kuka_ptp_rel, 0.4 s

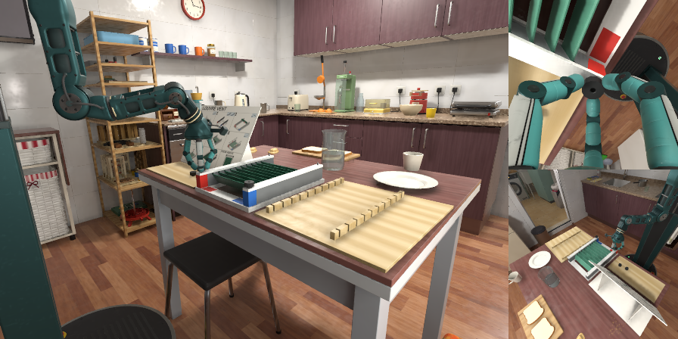R joints 25 -5 106 18 -65 152, 392 -111 89, 0 0 -100, -100 -1 0, 26, tips 0 -22 152, 19 11 152, -18 11 153. Torso joints 794. Base. Camera -55 -935 322, 61 75 -26, 77 -64 -2

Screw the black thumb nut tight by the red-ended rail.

PTP_REL {A1 5.54, A2 7.69, A3 -8.33, A4 17.86, A5 -26.32, A6 -43.86}
GRIP(29.6)
SET_middle({middle_x -1.2, middle_y 1.2, middle_z 0.1})
